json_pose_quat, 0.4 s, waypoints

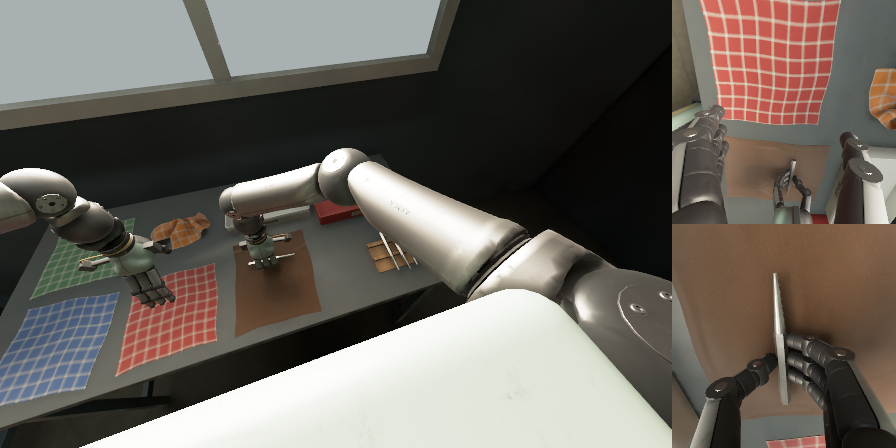R 538 89 842, 1 0 -100, -100 4 -1, 9, tips 0 -16 144, 23 11 147, 0 11 146, -23 10 146. L 498 340 986, 1 0 -100, 100 0 1, 126, tips 0 76 145, 23 -74 147, 0 -74 147, -23 -74 147. Base. Head -18 54. Camera 126 -20 1548, 56 -18 -81, -31 -95 0
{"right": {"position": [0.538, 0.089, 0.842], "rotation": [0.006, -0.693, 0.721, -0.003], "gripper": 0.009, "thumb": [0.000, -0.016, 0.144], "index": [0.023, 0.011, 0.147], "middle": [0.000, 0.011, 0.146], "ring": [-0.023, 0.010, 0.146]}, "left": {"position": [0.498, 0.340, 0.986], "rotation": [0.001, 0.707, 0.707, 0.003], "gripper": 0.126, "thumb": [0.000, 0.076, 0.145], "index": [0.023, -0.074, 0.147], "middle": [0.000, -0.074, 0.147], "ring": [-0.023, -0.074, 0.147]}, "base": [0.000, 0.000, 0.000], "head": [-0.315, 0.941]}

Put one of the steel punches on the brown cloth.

{"right": {"position": [0.538, 0.089, 0.838], "gripper": 0.000, "thumb": [0.000, -0.002, 0.138], "index": [0.023, 0.003, 0.144], "middle": [0.000, 0.003, 0.143], "ring": [-0.023, 0.002, 0.142]}, "left": {"rotation": [0.004, 0.711, 0.703, 0.001]}, "head": [-0.319, 0.940]}
